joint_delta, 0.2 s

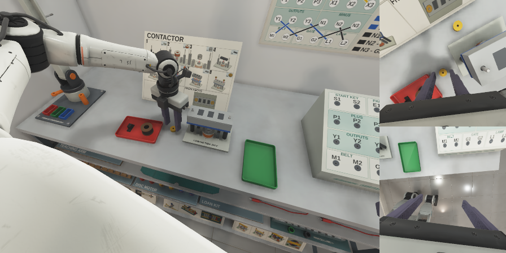R joints 121 64 -100 123 -69 98 -121, 350 -267 254, 0 0 -100, 0 -100 0, 128. L joints 95 52 -114 93 -88 70 33, 484 312 39, 1 0 -100, -12 -99 -1, 45. Torso joints 347. Base. Head 29 49. Camera 138 38 533, 57 32 -76, 49 -87 0

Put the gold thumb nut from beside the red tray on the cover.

L488496498494495489500500 B500500500 E500500
